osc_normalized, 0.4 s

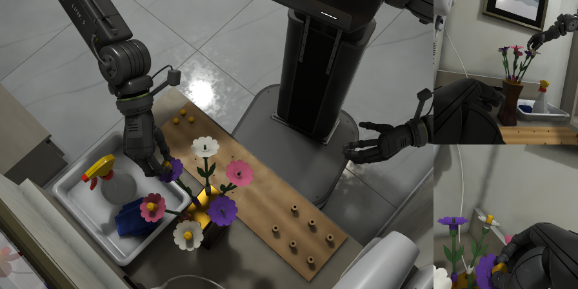R 507 -82 1103, 1 40 -92, 93 35 16, 8, tips 14 31 103, 18 53 104, 4 51 102, -8 34 55, -18 33 50. L 196 200 925, 15 -87 -47, -91 6 -40, 81, tips 13 11 103, 17 -89 104, 3 -90 106, -11 -90 102, -24 -88 86. Base. Camera 687 201 1912, -29 -25 -92, -52 85 -6

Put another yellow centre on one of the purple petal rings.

[-0.001, 0.006, -0.024, 0.000, 0.000, 0.000, 1.00, 0.000, 0.000, 0.000, 0.000, 0.000, 0.000, 0.000, 0.000, 0.000, 0.000, 0.000, 0.000, 0.000, 0.000, 0.000, 0.000, 0.000, 0.000, 0.000, 0.000, 0.000, -1.00, 0.000, 0.000, 0.000, 0.000, 0.000, 0.000, 0.000, 0.000, 0.000, 0.000, 0.000, 0.000, 0.000, 0.000, 0.000, 0.000, 0.000, 0.000]
